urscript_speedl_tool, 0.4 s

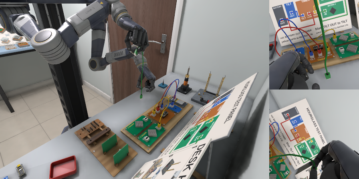R 11 173 558, -1 91 -42, 88 -19 -43, 0, tips 18 36 106, 19 54 108, 7 45 63, -10 42 56, -22 42 51. L 56 417 655, -22 91 -34, -82 2 57, 13, tips 17 -27 106, 17 -66 107, 6 -44 74, -10 -40 66, -21 -39 59. Base. Camera 491, 1 53 85, 100 -1 0

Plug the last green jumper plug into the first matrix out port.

speedl(in_tool([0.000, 0.000, 0.000, 0.00, 0.00, 0.00]), a=5) # right
rq_move(255) # right
set_thumb([0.000, 0.000, 0.000]) # right
set_index([0.000, 0.000, 0.000]) # right
set_middle([0.000, 0.000, 0.000]) # right
set_ring([0.000, 0.000, 0.000]) # right
set_little([0.000, 0.000, 0.000]) # right
speedl(in_tool([0.033, -0.008, 0.051, 0.02, 0.06, 0.12]), a=5) # left
rq_move(219) # left
set_thumb([0.000, 0.002, 0.002]) # left
set_index([0.000, -0.002, 0.001]) # left
set_middle([-0.001, 0.000, 0.002]) # left
set_ring([-0.002, 0.000, 0.002]) # left
set_little([0.000, 0.000, 0.000]) # left
set_base([0.000, 0.000, 0.000])
